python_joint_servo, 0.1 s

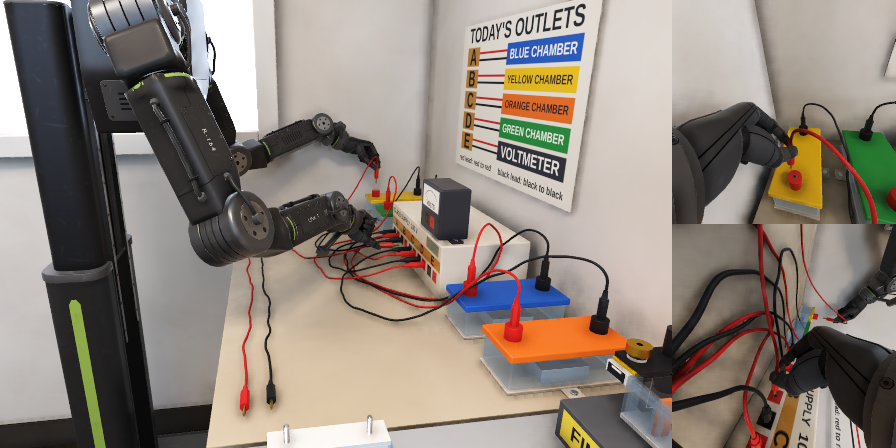R joints 19 17 -60 91 4 -26 -42, 484 66 43, 81 4 -59, -5 100 0, 0, tips 16 31 103, 14 47 105, 5 37 57, -8 34 50, -18 34 45. L joints 10 23 25 89 44 -55 12, 565 436 155, 44 -42 -79, -83 -53 -18, 0, tips 16 -33 104, 15 -49 106, 6 -37 57, -8 -35 50, -18 -34 45. Torso joints 821. Base. Camera 234 -935 410, 15 94 -30, 99 -15 0
right.servo_j([0.337, 0.289, -1.046, 1.580, 0.071, -0.462, -0.739])
right.gripper.move(0.000)
right.move_thumb(0.016, 0.031, 0.103)
right.move_index(0.014, 0.047, 0.105)
right.move_middle(0.005, 0.037, 0.057)
right.move_ring(-0.008, 0.034, 0.050)
right.move_little(-0.018, 0.034, 0.045)
left.servo_j([0.174, 0.398, 0.434, 1.548, 0.765, -0.953, 0.215])
left.gripper.move(0.000)
left.move_thumb(0.016, -0.033, 0.104)
left.move_index(0.015, -0.049, 0.106)
left.move_middle(0.006, -0.037, 0.057)
left.move_ring(-0.008, -0.035, 0.050)
left.move_little(-0.018, -0.034, 0.045)
torso.move(0.821)
base.move(0.000, 0.000, 0.000)

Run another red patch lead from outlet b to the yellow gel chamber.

right.servo_j([0.491, 0.365, -1.202, 1.540, 0.268, -0.358, -0.791])
right.move_thumb(0.016, 0.036, 0.102)
right.move_index(0.015, 0.042, 0.104)
right.move_ring(-0.008, 0.035, 0.050)
left.servo_j([0.182, 0.396, 0.442, 1.503, 0.810, -0.961, 0.211])
left.move_thumb(0.017, -0.040, 0.102)
left.move_index(0.015, -0.042, 0.104)
left.move_middle(0.006, -0.037, 0.056)
